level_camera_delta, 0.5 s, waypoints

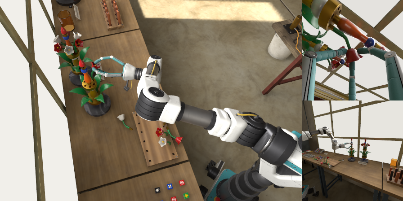R -267 962 733, -98 -2 18, 1 -100 -8, 27, tips 0 -22 199, 18 8 199, -17 8 199. Base. Camera 1289, 1 87 49, 100 -1 0

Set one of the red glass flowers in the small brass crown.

R501507500501499502485t500508498i494494497m504495498 B500500500
